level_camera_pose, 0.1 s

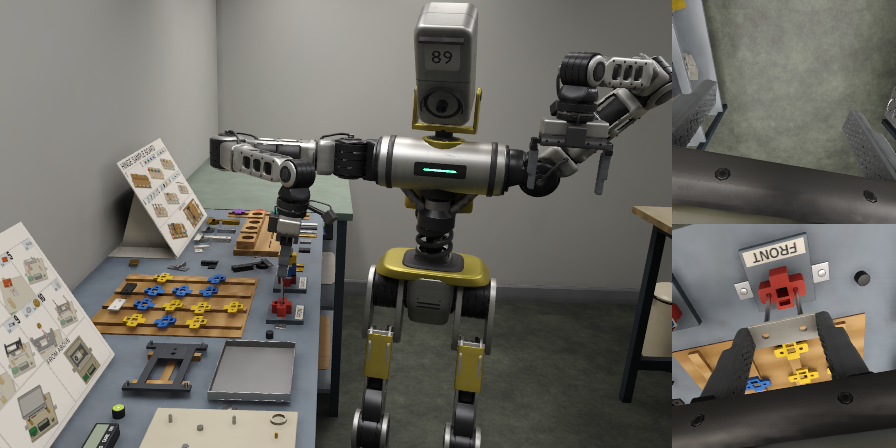R -96 478 1233, -12 99 0, 1 0 -100, 54. L 437 243 1101, 0 100 0, 98 0 -21, 110. Base. Camera 595, 1 29 96, 100 -4 0
R476619558488599500501500400054 L609561525500600500598500479110 B500500500

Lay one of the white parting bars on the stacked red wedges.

R476620558480598499501499400044
